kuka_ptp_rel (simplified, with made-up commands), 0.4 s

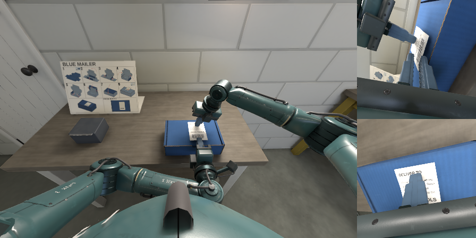R joints 70 33 -74 90 74 -76 55, 532 -91 929, 18 27 -95, 2 -96 -27, 0. L joints 46 1 -97 103 -33 -103 0, 418 -84 936, 98 -1 -21, -21 -2 -98, 11. Torso joints 417. Base. Head 0 43. Camera 111 0 1350, 73 0 -68, 0 -100 0

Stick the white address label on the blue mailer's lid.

R: PTP_REL {A1 0.54, A2 1.02, A3 0.35, A4 2.37, A5 0.36, A6 -0.97, A7 1.31}
R: GRIP(0.3)
L: PTP_REL {A1 -11.09, A2 6.41, A3 1.87, A4 12.53, A5 -13.01, A6 -2.46, A7 -8.77}
